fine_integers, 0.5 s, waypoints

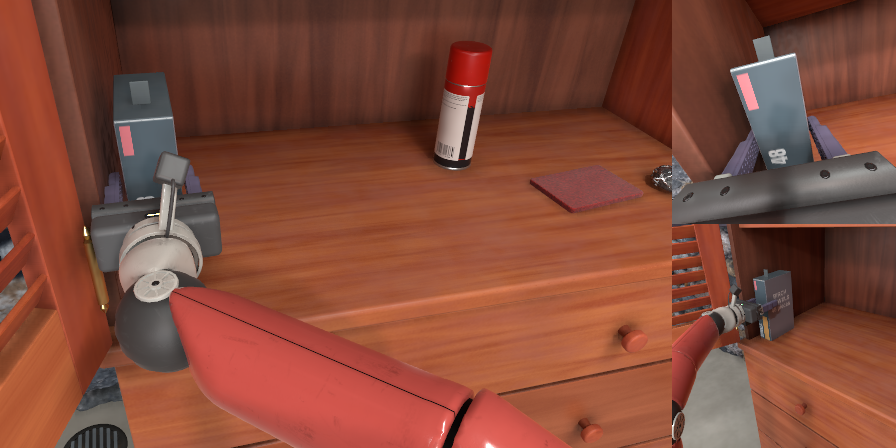R 650 241 138, 100 -2 0, -2 -100 1, 64. Camera 79 243 454, 78 -29 -56, -32 -95 4
64986,24141,13846,22099,-193,22038,6439

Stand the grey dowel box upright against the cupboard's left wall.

62463,24022,13358,22164,-171,22136,6439
